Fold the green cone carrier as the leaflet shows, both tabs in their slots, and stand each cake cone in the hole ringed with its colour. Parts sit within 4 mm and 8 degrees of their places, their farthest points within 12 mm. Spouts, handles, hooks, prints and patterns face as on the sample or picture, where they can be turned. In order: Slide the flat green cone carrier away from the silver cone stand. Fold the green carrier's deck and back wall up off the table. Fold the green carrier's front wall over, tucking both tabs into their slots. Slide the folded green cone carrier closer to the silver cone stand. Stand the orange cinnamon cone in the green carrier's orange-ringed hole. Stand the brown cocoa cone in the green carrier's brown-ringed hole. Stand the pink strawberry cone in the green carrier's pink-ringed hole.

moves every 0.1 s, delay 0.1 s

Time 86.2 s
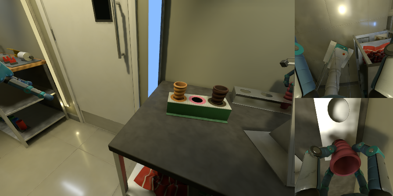C532 R662564372511598513593485534047t500472624i531500623m500532623r470500623e622478309 L412549317500600500482500598126t500605599i604500600m500396600r396500601e399477248 E470532

R500470499
R500457498500499500500
R499450498
R496447499500499501500
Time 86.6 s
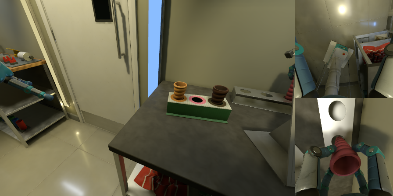C532 R662552372512598513593485534047t500472624i531500623m500532623r470500623e625468307 L412549317500600500482500598126t500605599i604500600m500396600r396500601e399477248 E470532

R486451499500499501500
R472459498500498500500
R460471497500497500500
R453484497
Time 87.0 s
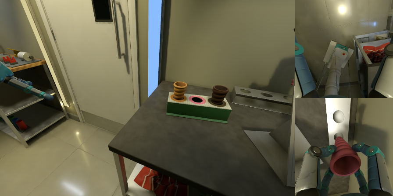C532 R652530371511598514592485537047t500472624i531500623m500532623r470500623e629453297 L412549317500600500482500598126t500605599i604500600m500396600r396500601e399477248 E470532

R449494498500498500500
R447498498500497500500
R447499498500497500500
R447499497500498501500
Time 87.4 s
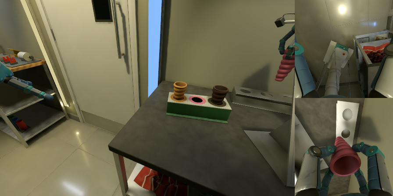C532 R633528371511598514590484540047t500472624i531500623m500532623r470500623e630450294 L412549317500600500482500598126t500605599i604500600m500396600r396500601e399477248 E470532

R447499497500498501500
R448499497500497500500
R448499498500497500500
R447499498500497501500
